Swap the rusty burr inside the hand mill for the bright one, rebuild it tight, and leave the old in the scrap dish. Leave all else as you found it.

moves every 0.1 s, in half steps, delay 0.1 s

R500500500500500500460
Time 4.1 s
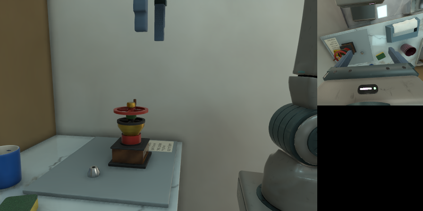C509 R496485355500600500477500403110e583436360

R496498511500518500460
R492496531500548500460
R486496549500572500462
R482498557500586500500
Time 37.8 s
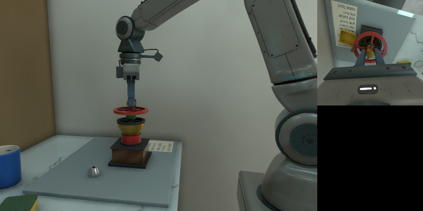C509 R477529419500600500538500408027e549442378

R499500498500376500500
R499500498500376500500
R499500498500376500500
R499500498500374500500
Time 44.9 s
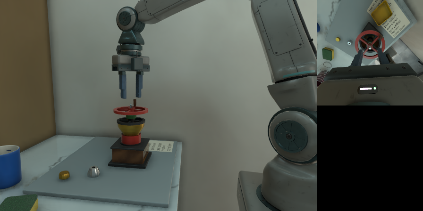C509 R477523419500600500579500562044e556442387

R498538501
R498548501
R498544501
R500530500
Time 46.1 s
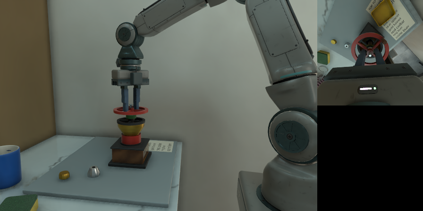C509 R476533419500600501579499561027e554444390

hold
hold
R500472500
R499440498
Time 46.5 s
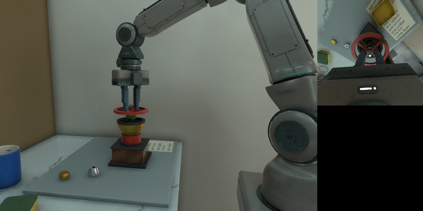C509 R477532419500600500579500561027e554444390

R497408500
R487398503
R452422514
R416462524
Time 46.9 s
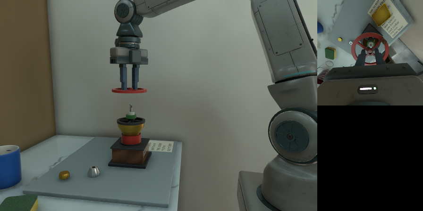C509 R473513420499600501579500562027e554443388

R389506533499500498500
R383534536
R395564531
R416590524
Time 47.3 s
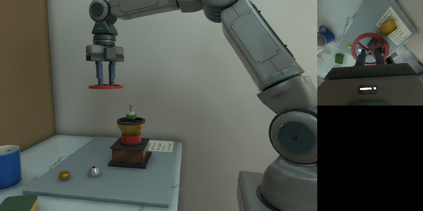C509 R450519427501600500579500562027e534457401

R443612517
R468624509
R488632505
R498634501e483534530
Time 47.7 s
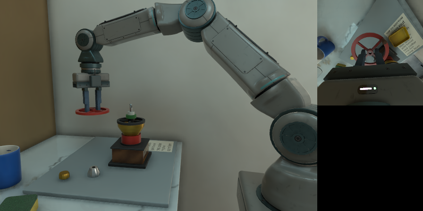C509 R442543429500600500579500562027e525467407

R500632500
R500626500
R500604500
R502576499
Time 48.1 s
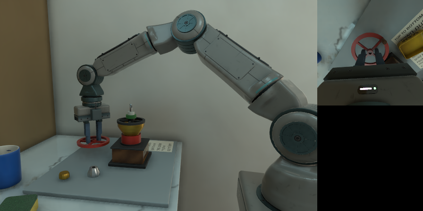C509 R442569429500600500579500562027e520475412

R501546502
R503526500
R500510500
hold
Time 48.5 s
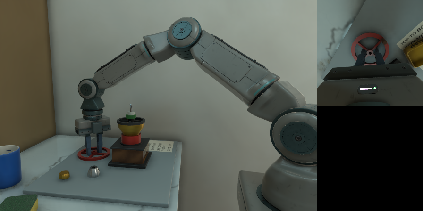C509 R442575429500600500579500562027e519477413

hold
R500504500
R500504500500500500513
R500502500
hold
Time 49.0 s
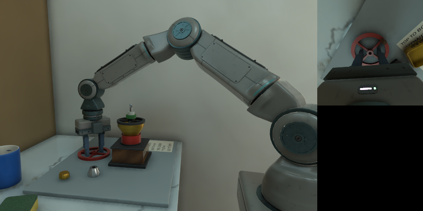C509 R442575429500600500579500562040e519477413

hold
R500496500
R500472500
R500442500
R500406500
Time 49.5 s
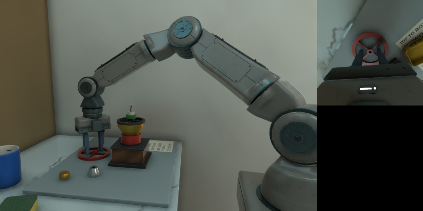C509 R442572429500600500579500562040e520476413

R502384499
R502372499
R504370499
R520376493500508500500
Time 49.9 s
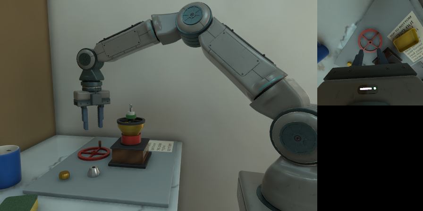C509 R442545429500600500579500562040e526467407

R544386487500518500497
R577408477499530498500
R600436470499538498500
R613464467500544500500
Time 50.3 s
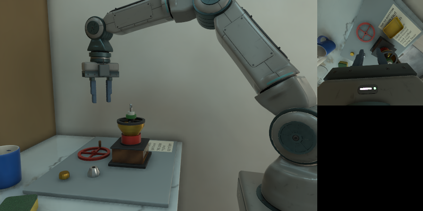C509 R456525425500600500589500545037e539453399

R615482466500544500500
R592500472499536498500
R561512482499524498500
R529514494499512498500
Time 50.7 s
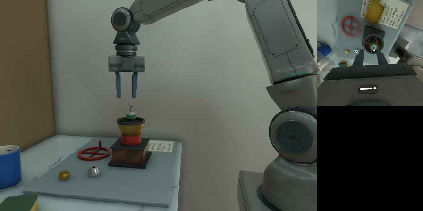C509 R475524419500600500598500521037e554443387

hold
hold
R500500500
R500502500
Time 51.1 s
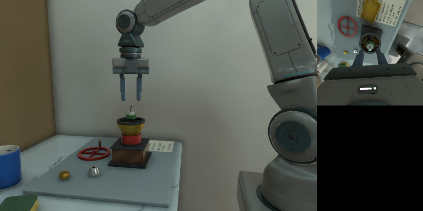C509 R477525419500600500598500519037e555442386

R500518500
R500538500
R500548500
R500544500
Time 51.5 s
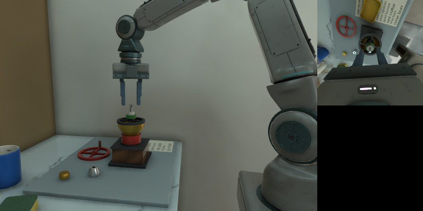C509 R477531419500600500598500519037e554443388

R500532500
R500518500
hold
R499502498
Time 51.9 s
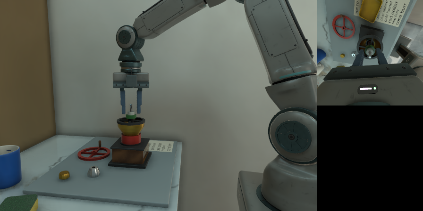C509 R477536419500600500598500520037e553444389

R499500498500500500463
R500500500
hold
hold
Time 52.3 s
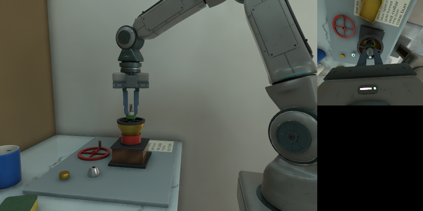C509 R477536419500600500598500520020e552444389

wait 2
R500472500
R500440500
R502406499
R506394495
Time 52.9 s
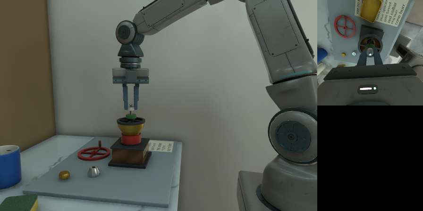C509 R477528419500600500598500520020e555442386

R529412478
R556446461
R580488443
R591526434
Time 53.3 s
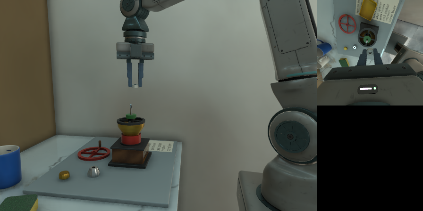C509 R484512414500600500598500520020e564438373

R583564440
R565592453
R541614474
R521624488
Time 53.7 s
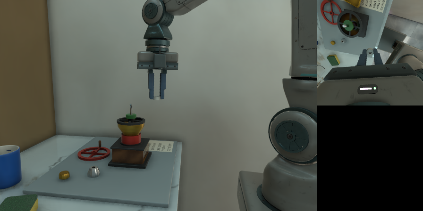C509 R500527402500600500598500519020e571436363

R507628496
R502630499
R500630500
R500624500e440528587
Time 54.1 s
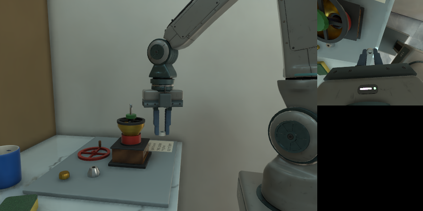C509 R502554401501600500598499519020e561439377

R500602500
R500574500
R500546500
R500526500
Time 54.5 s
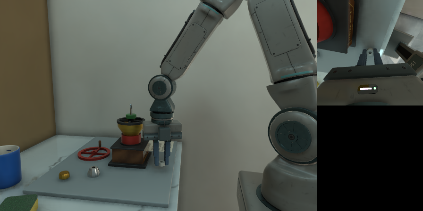C509 R502573401500600500598500520020e552444389

R500512500
hold
hold
R500504500
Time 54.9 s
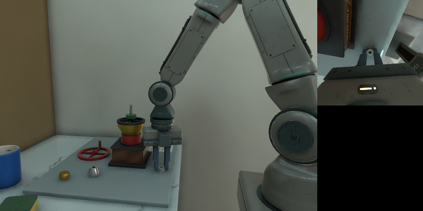C509 R502575401500600500598500520020e551444389

R500502500500500500514
hold
hold
hold
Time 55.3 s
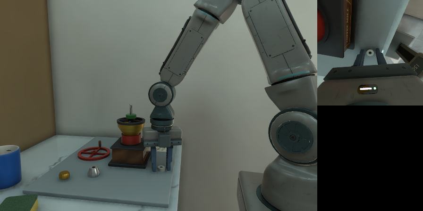C509 R502575401500600500598500520034e551444389

R500494500
R500474500
R500450500
R502420499
R502396499
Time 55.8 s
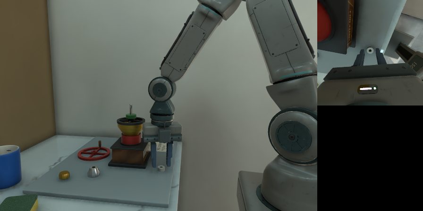C509 R502568401500600500598500520034e557441383

R500384500
R497382503
R486386509
R471392519499500498516
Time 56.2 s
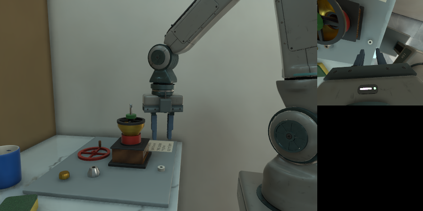C509 R502545402500600501598500520034e568437368

R449410538
R429430552
R417456563
R415476561
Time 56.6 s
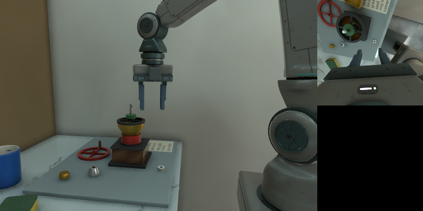C509 R490527409500600500598500520050e563438376

R430490551
R450498537
R474500519
hold
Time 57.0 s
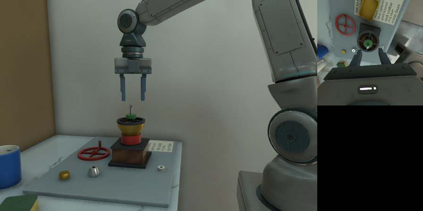C509 R477525419501600500598499520050e555442387

hold
hold
hold
R501524502
